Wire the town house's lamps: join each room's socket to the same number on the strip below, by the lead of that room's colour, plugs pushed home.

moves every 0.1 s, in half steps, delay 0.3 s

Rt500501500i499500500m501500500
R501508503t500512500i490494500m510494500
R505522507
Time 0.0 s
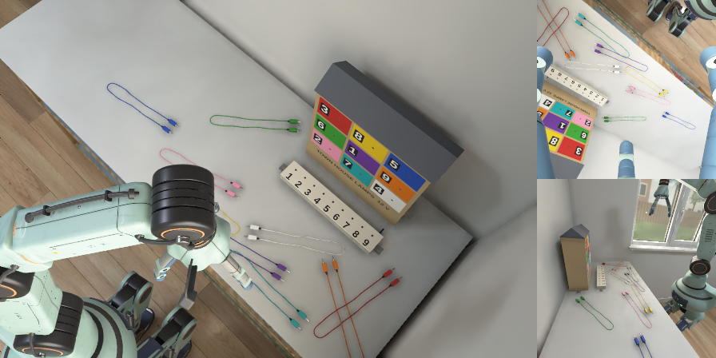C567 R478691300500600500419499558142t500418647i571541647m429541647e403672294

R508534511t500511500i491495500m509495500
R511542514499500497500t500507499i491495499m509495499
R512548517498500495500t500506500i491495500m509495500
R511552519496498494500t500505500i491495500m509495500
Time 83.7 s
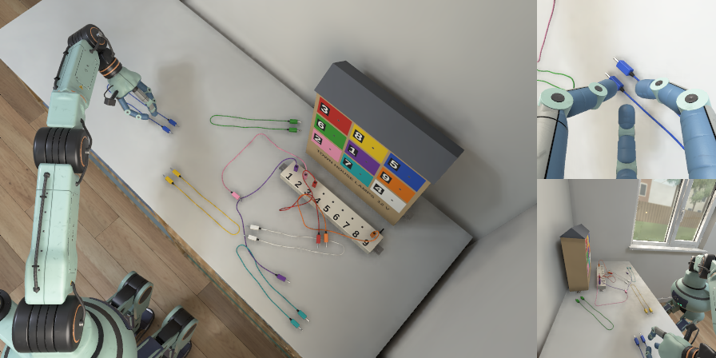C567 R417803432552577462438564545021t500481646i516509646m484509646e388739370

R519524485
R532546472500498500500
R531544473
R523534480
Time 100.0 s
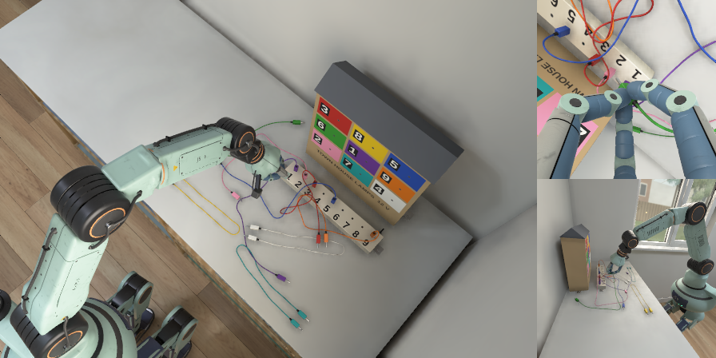C567 R511786375542591506430528565001t500497643i511503646m490503646e426689320

R518488411527556514500
R524488413528558512500
R532486415529558510500
R542484425529554510500
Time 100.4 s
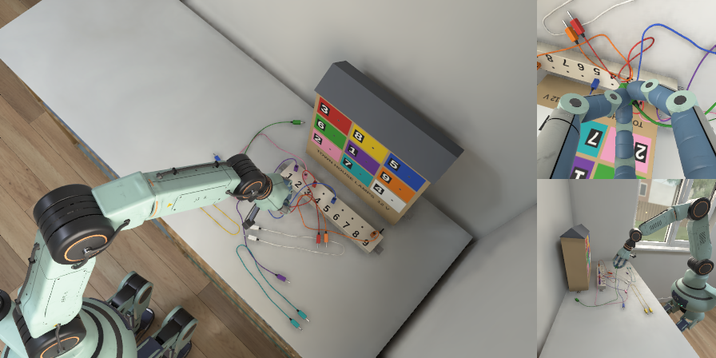C567 R514783354537592513461503592001t500497643i511503646m490503646e424683309

R565484452532550507500
R583488486534546504500
R591496528537540503500
R588502560540534500500
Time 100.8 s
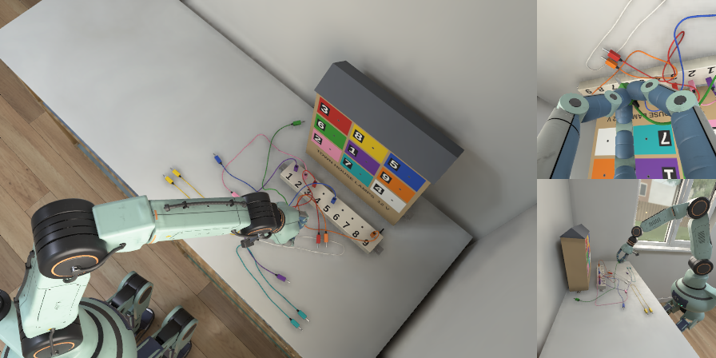C567 R521780336536591518504479598001t500497643i511503646m490503646e424681303

R584512583540528500500
R577526588539524502500
R557556574533522506500
R538582553524520510500
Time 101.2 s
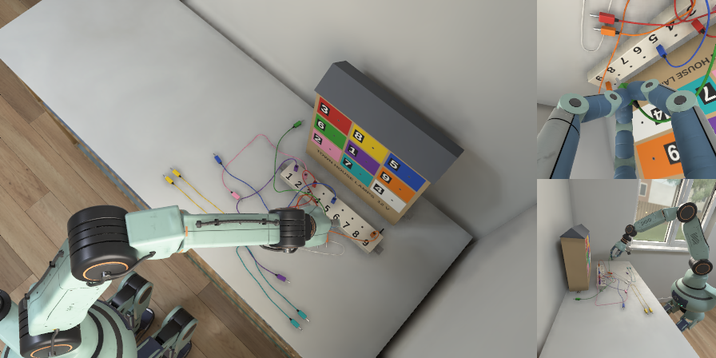C567 R540779340541586530534454582001t500497643i511503646m490503646e437688303

R518584527512512511500
R504572511506508510500t500508496
R498544504
hold
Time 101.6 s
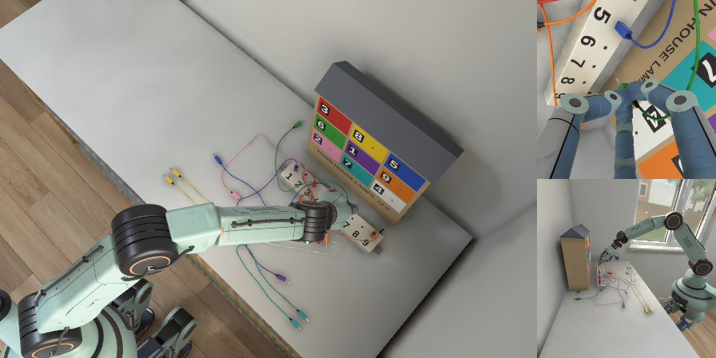C567 R553790356543580542550440562001t500497643i511503646m490503646e450701308

R498502499
hold
hold
R497504501
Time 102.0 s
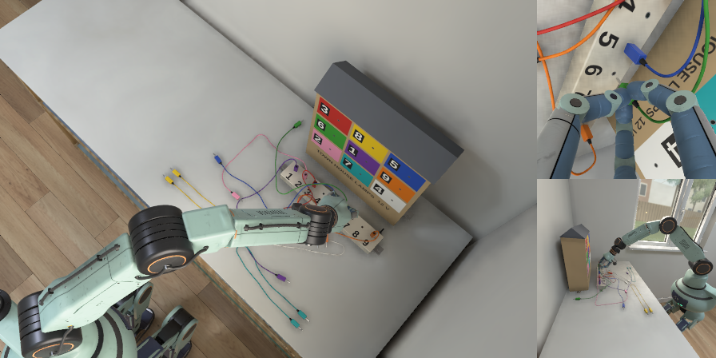C567 R553800357541580543555440558001t500497644i511503646m490503646e454706310

R497506501501500503500
R500508500
R504510502
R502512501
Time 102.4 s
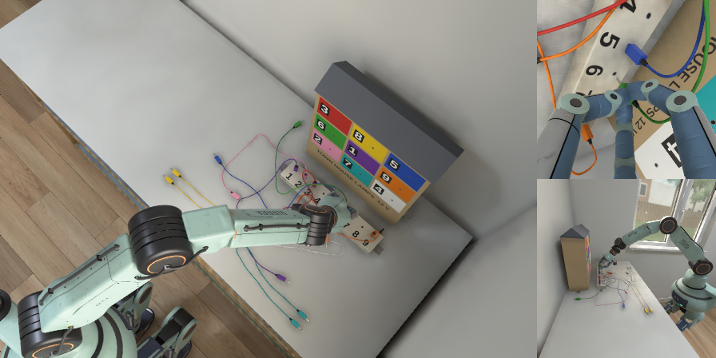C567 R553800357541580543555440558001t500497644i511503646m490503646e454706310

R500514500
R500510500t500508495i476492485
R500508500
hold
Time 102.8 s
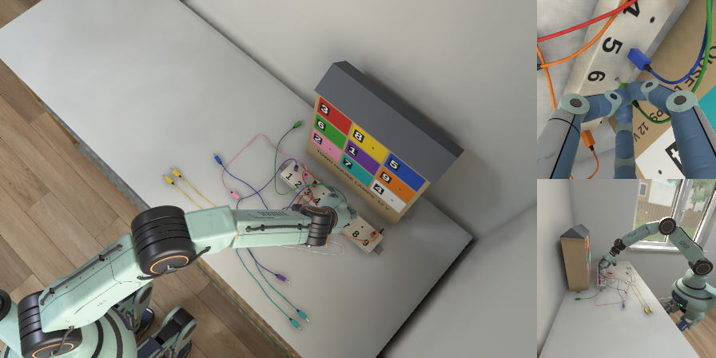C567 R553802357541581543556441558001t500497644i511503646m490503646e455707310

hold
R502512501t500507496m524491484
R501520503
R503524504
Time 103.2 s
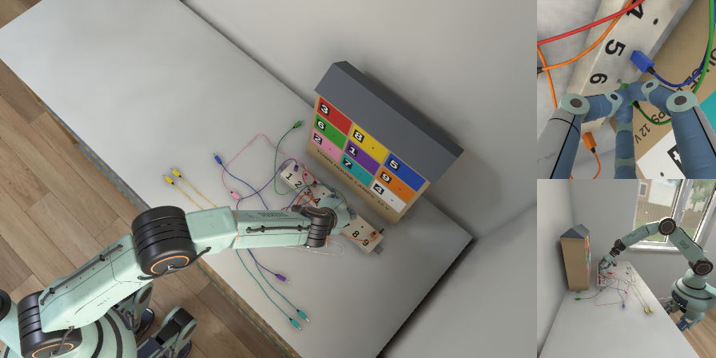C567 R553803357541580543556440558000t500497643i510503646m490503646e455708310

R503524504
R503526504
Rt500508495i478489486m522489486
R501508503
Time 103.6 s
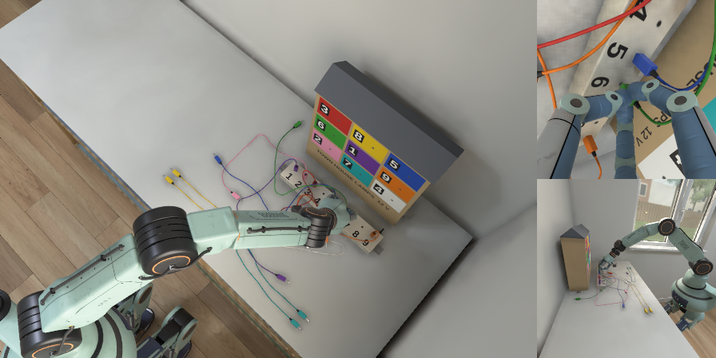C567 R553804357541580543556440558000t500498643i510504646m490504646e456709310

R502502501
R502500501
hold
hold
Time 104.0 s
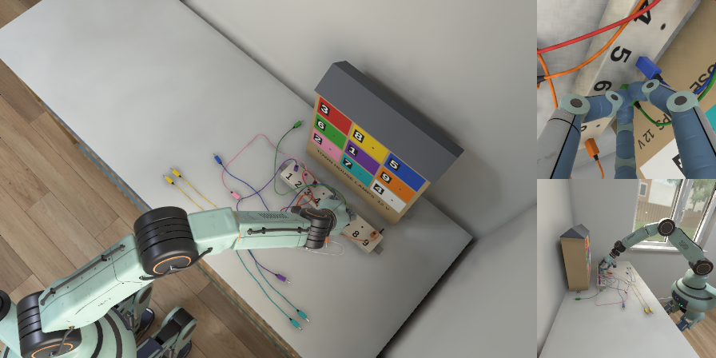C567 R553806357541580543556440558000t500498643i511504646m490504646e456709310

Rt500507496i483493490m517493490
R502500501t500502499i494498497m506497497
R502498501t500499500i501500500m499500500
R500496500t500497500i503502500m497502500
R500490500t500495500i504503500m496503500
R500486500t500488502i506506500m494506500
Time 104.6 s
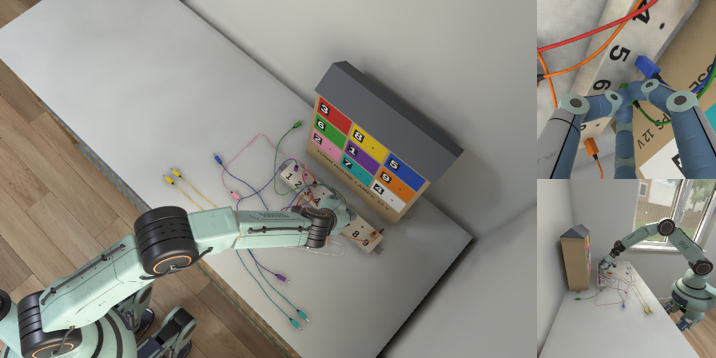C567 R553805357541581543556441558001t500497643i511503646m489503646e456709310

Rt500488502i506507500m496505500
R500498500t500491502i504507500m498503500
Rt500496501i503505500
Rt500498501
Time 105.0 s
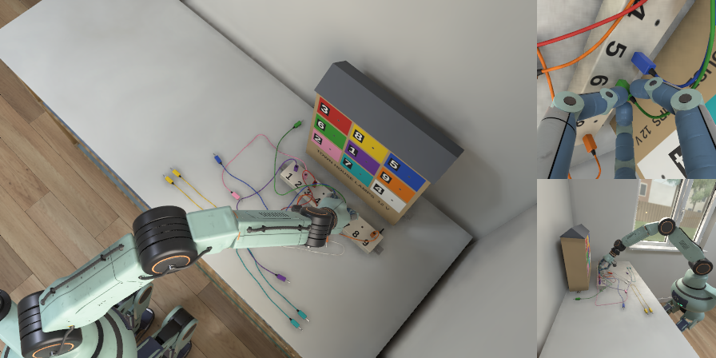C567 R553803357541581543556441558011t500491644i515505646m485506646e456708310

Ri501502501
R498498499
R487476487496496500500i500500501
R472450470489490499500m500501500
R461442453476480499500i498498500
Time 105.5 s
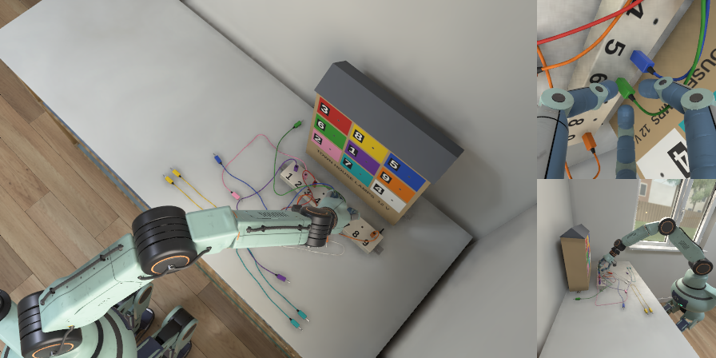C567 R553803357541581543556441558023t500482646i518512646m483509646e456708310

R456452444462468499500i498498500
R456466442453462499500
R456480440449460499500
R458488441446458500500
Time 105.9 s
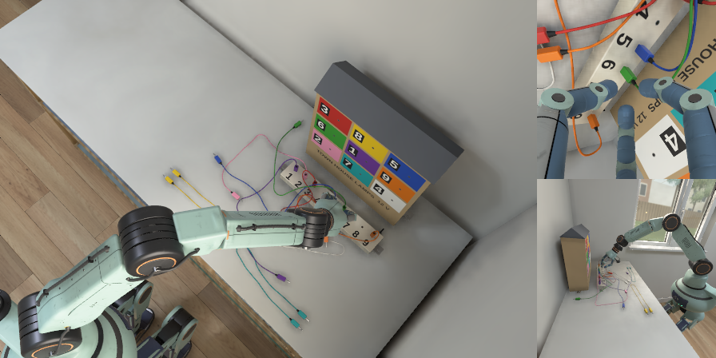C567 R548795351538584539550446568024t500481646i518512647m483509646e450700308

R461494444446458500500i500499500
R462496447447458498500
R461500449447458498500
R462502447446456500500
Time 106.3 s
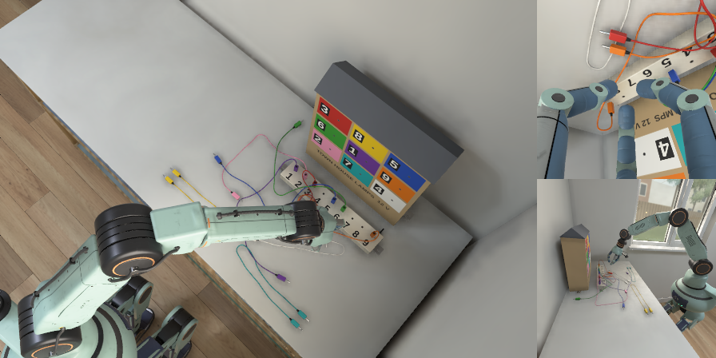C567 R538789338530594517525475594022t500481646i517510647m483510646e443693306

R463504450447458498500
R464508448447458498500
R462510447449458499500
R459514443449460499500
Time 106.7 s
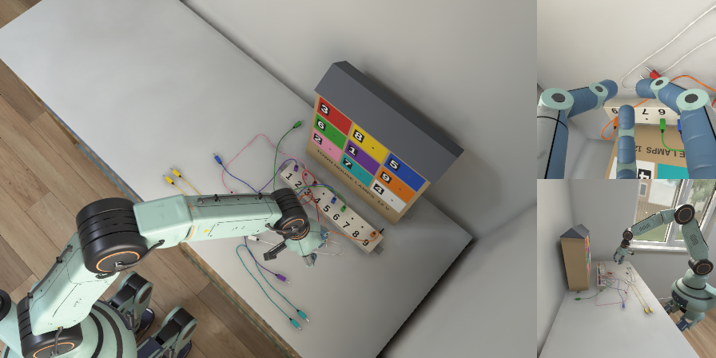C567 R530789325531595490492513599022t500481646i517509647m483510646e437689307

R457518443450460497500
R463530441453464499500
R469540442458466499500
R486552457470476498500
